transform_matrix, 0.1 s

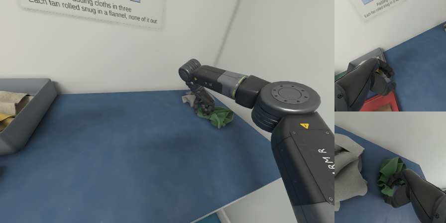R 648 -406 796, 0 -1 -100, -46 -89 1, 26, tips 15 27 124, 23 69 126, 6 66 125, -10 40 66, -21 39 60. L 505 199 1001, 0 -26 -97, -100 0 0, 20, tips 15 -29 124, 24 -64 126, 7 -64 126, -10 -40 66, -22 -39 59. Base. Head -22 16. Camera 277 -35 1126, 72 -36 -59, -35 -93 14
right matrix: 0.886 -0.463 -0.004 0.648 -0.463 -0.886 -0.005 -0.406 -0.002 0.007 -1.000 0.796; gripper: 0.026; thumb: 0.015 0.027 0.124; index: 0.023 0.069 0.126; middle: 0.006 0.066 0.125; ring: -0.010 0.040 0.066; little: -0.021 0.039 0.060
left matrix: 0.005 -1.000 -0.002 0.505 -0.966 -0.004 -0.259 0.199 0.259 0.004 -0.966 1.001; gripper: 0.020; thumb: 0.015 -0.029 0.124; index: 0.024 -0.064 0.126; middle: 0.007 -0.064 0.126; ring: -0.010 -0.040 0.066; little: -0.022 -0.039 0.059
base: 0.000 0.000 0.000
head: -0.384 0.280

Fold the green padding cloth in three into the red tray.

right matrix: 0.887 -0.462 -0.005 0.647 -0.462 -0.887 0.001 -0.408 -0.005 0.001 -1.000 0.794; gripper: 0.018; thumb: 0.015 0.031 0.124; index: 0.023 0.063 0.126; middle: 0.006 0.061 0.125; little: -0.021 0.039 0.059
left matrix: 0.005 -1.000 -0.003 0.505 -0.966 -0.004 -0.260 0.199 0.260 0.004 -0.966 1.001; little: -0.021 -0.040 0.059
